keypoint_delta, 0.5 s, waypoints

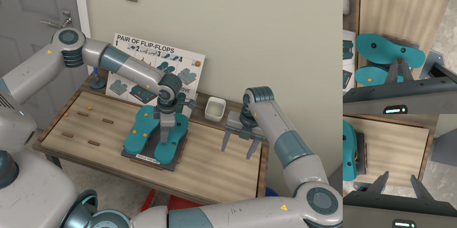R 301 812 595, 0 100 0, 95 0 -31, 80. L 44 864 681, 0 100 0, 9 0 -100, 15. Base. Camera 978, 6 73 68, 100 -9 0

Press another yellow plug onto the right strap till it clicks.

R500500500 L500502500501501486498501515 B500500500
